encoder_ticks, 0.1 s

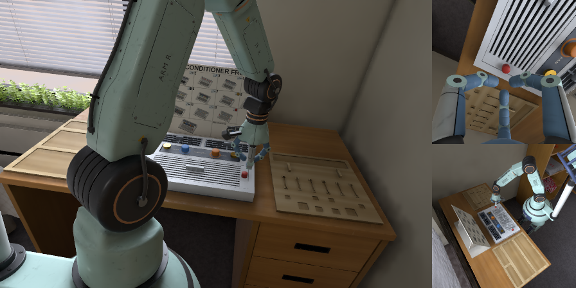R joints 35 14 121 10 36 -43, 310 -230 99, 0 0 -100, 100 0 0, 21, tips 0 -19 133, 16 9 132, -16 9 133. Torso joints 193. Base. Camera -325 -175 562, 84 7 -54, 13 -99 7
2446,2212,3423,2164,2460,1563,21,0,-19,133,16,9,132,-16,9,133,193,0,0,2048

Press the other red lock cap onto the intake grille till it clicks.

2478,2184,3396,2159,2520,1541,44,0,-30,133,26,15,132,-26,15,133,193,0,0,2048
